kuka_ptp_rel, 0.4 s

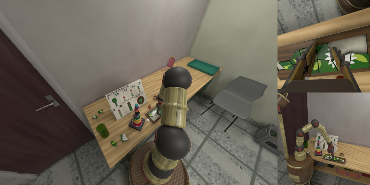R joints 52 7 43 102 -15 22 155, 311 -402 42, -1 -15 -99, 24 96 -14, 47. Torso joints 176. Base. Camera 37 134 891, 54 -46 -70, -64 -77 0

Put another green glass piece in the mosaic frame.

PTP_REL {A1 0.37, A2 -1.90, A3 -2.43, A4 0.93, A5 3.50, A6 3.86, A7 -3.62}
GRIP(58.0)
